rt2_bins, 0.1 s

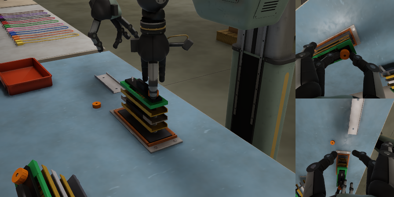R 426 -154 183, 1 1 -100, -99 -17 -1, 38, tips 0 -29 145, 23 96 135, 0 27 146, -23 103 129. L 428 128 141, 0 0 -100, 52 85 0, 20, tips 0 20 145, 23 -77 145, 0 -18 146, -23 -81 144. Base. Camera 813 776 488, -44 -78 -45, -87 50 -1

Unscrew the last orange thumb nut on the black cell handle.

0 128 128 128 128 128 128 177 128 128 128 128 128 128 128 128 128 128 128 128 128 128 128 128 127 127 241 128 133 130 128 128 128 128 121 130 128 128 128 128 128 128
